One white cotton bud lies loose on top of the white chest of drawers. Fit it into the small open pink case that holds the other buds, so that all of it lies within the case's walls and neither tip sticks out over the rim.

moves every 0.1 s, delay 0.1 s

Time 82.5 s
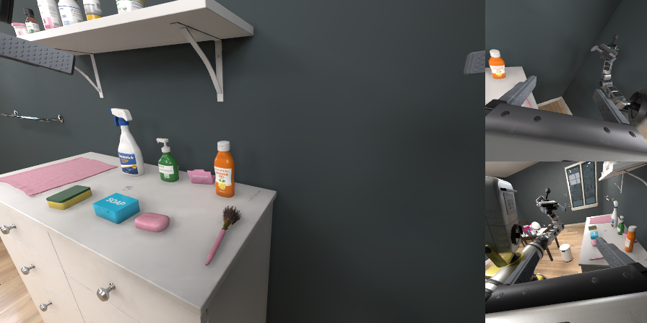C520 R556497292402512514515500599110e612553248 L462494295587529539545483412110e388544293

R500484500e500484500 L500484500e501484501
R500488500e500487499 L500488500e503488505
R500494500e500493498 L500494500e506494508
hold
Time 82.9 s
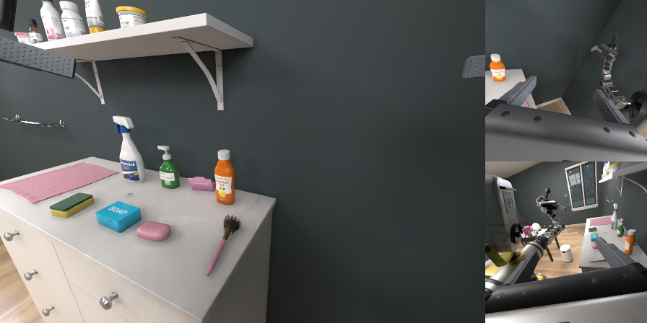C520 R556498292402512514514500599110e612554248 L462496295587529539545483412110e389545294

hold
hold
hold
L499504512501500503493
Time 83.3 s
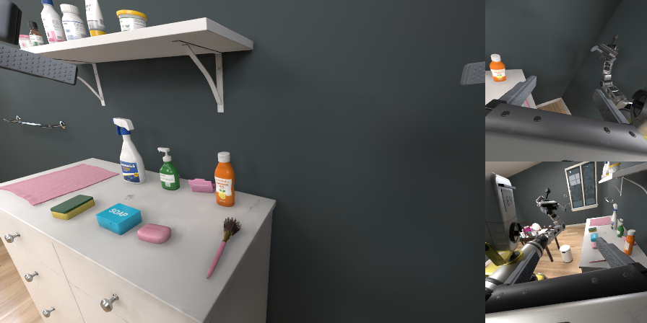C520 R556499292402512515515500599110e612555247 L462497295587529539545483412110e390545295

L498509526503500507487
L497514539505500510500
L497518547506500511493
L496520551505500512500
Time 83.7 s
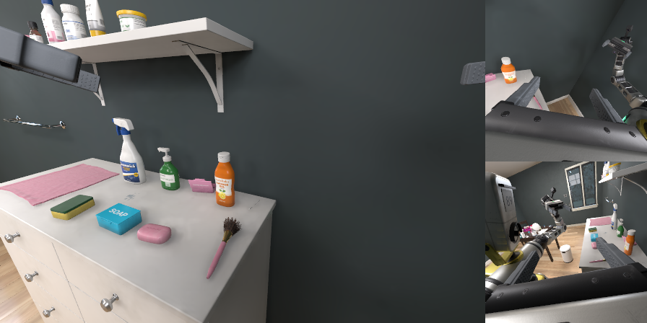C520 R556499292402512514515500599110e612555247 L461501308584536541546493412090e392548298

L496522551505500512493
L496523550505501512500
L496524550505501512494
L496524549505501512500
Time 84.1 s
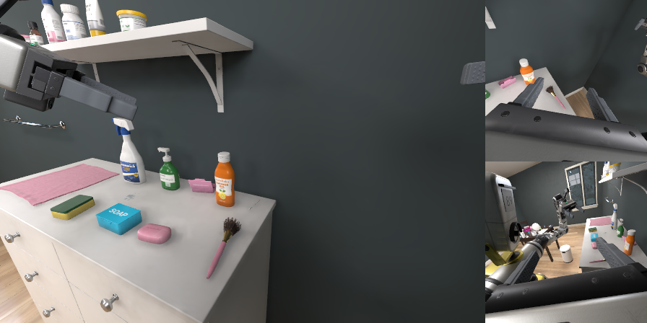C520 R556499292402512515515500599110e612555247 L459511330577548542545507411077e395553301

L496525549505501511493
L495526549505501511500
L495527548504501512493e505500506
L495527547504501512500e508499509
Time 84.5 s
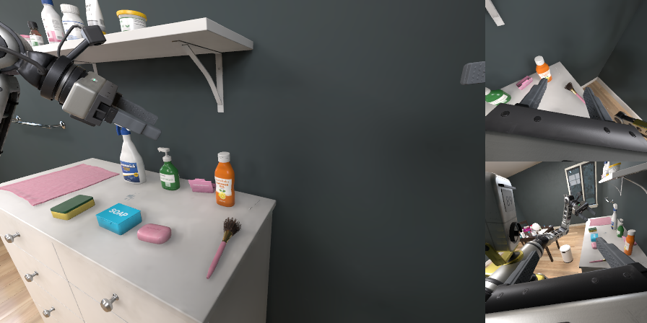C520 R556499292402512515515500599110e612555247 L457522351569557544540521411063e396554302

L496527547504502511494e511501511
L496528547504502511500e514502513
L496530546504502512493
L496531545504503512500
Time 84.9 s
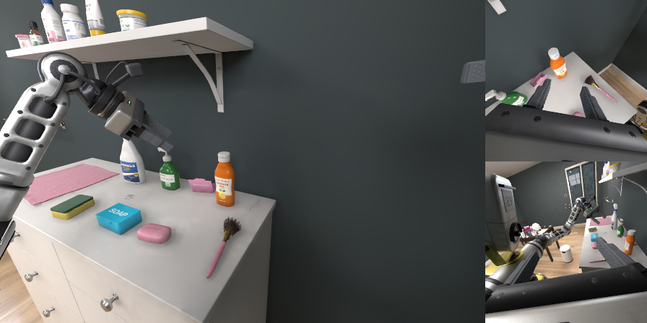C520 R556499292402512514515500599110e612554247 L456535372560566545532532411050e401555307

L495531545503503512493
L495533544503503512500
L496534543503503513494
L496535541503504513500
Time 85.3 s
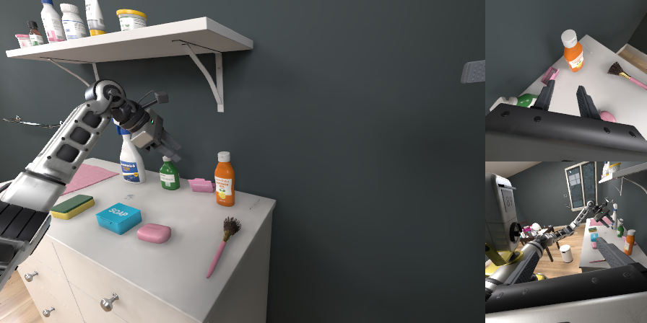C520 R556499292402512515515500599110e612554247 L454549391549575545520540411037e409555313

L495536540503504514493
L495539539503504514500
L495539536502505515500
L496536529502505514500
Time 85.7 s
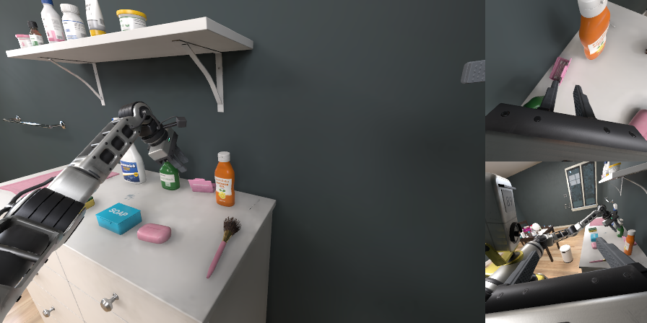C520 R556499292402512515515500599110e612554247 L452566407536582544505545411030e419553319

L497529522502504512500
L497520514501502508500
L498512508501501505500
L499505504
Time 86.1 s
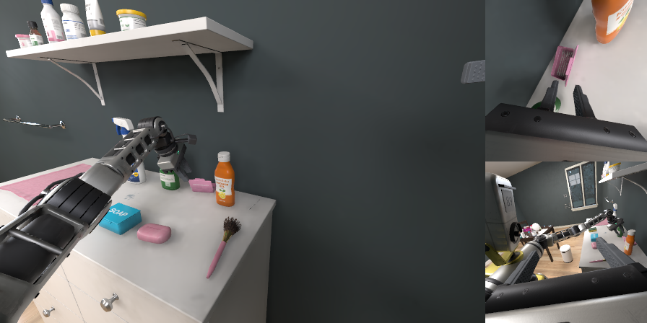C520 R556499292402512515515500599110e611554247 L451578415526587543493546411030e429551323

hold
L500500500500500500500
hold
L500501500
L501505502499502500500
L503510504498503500494
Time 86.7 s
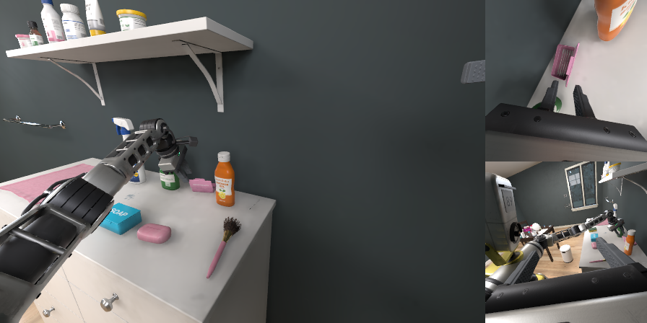C520 R556499292402512514515500599110e612554247 L451579416525587543492546412030e430551323

L504512505
L504512505499501500492
L503511504
L503508504
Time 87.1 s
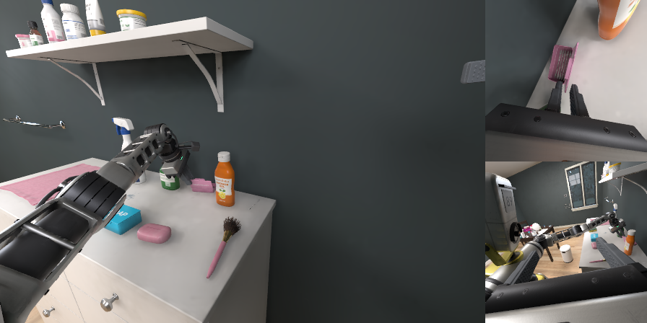C520 R556499292402512514515500599110e612554247 L452584418526588540489544411016e435549325

L501504502
L500501501
hold
L501500500500500500484
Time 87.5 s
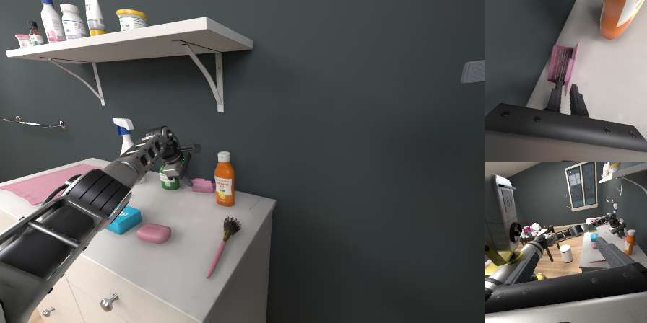C520 R556499292402512514515500599110e612554247 L453586419526588540489544411016e437548326

hold
hold
hold
hold
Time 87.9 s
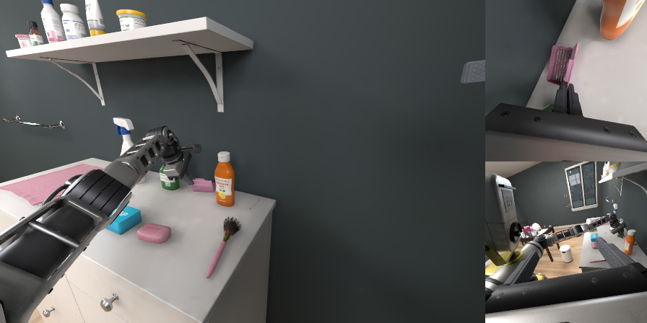C520 R556499292402512514515500599110e612554247 L453586419526588540489544411002e437548326

hold
L500500497500497500500
L500499492500493500500
L501499487500489500500
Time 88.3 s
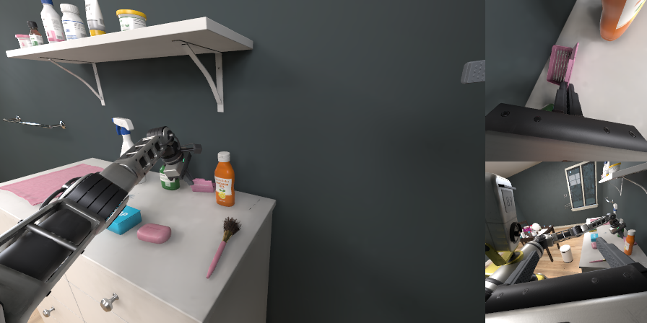C520 R556499292402512514515500599110e611554247 L453586418525588541492544411002e436549325

L502499484500486500500
L503500482500484500500e481519490
L503500481500484500500e485516491
L503500484500485500500
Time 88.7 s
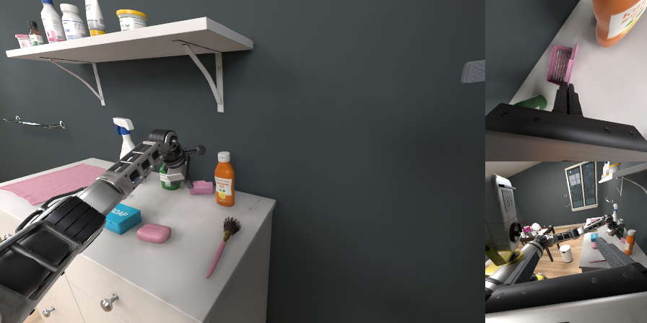C520 R556499292402512514515500599110e612554247 L454585411515588546511544411002e426558321

L503501487500488499500
L502502491500492499500
L502501495500495500500
hold
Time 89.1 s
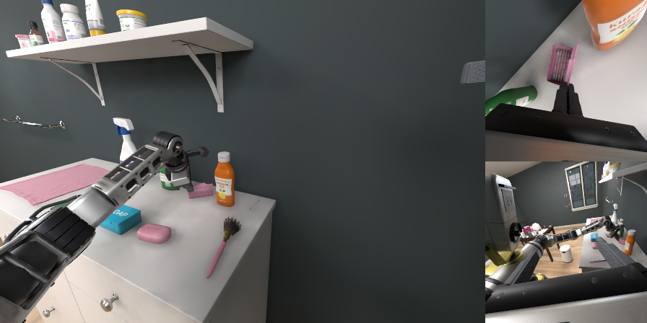C520 R556499292402512514515500599110e612554247 L455586406508587548525545414002e422562318

hold
hold
L500500500500500500518
hold
